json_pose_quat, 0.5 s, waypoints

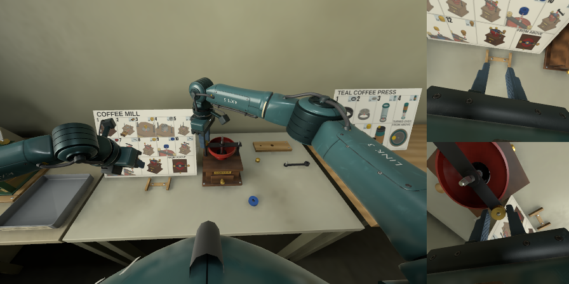R 543 18 183, -1 -1 -100, -93 38 1, 31. L 427 247 190, 47 -5 -88, -9 -100 1, 31. Base. Head -2 41. Camera 114 -2 557, 75 -2 -66, -3 -100 0
{"right": {"position": [0.543, 0.018, 0.183], "rotation": [0.006, 0.557, -0.830, 0.001], "gripper": 0.031}, "left": {"position": [0.427, 0.247, 0.190], "rotation": [0.014, 0.969, -0.044, 0.241], "gripper": 0.031}, "base": [0.000, 0.000, 0.000], "head": [-0.031, 0.719]}

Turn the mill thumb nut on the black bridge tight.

{"right": {"position": [0.542, 0.017, 0.183], "rotation": [0.006, 0.831, -0.557, 0.001]}}
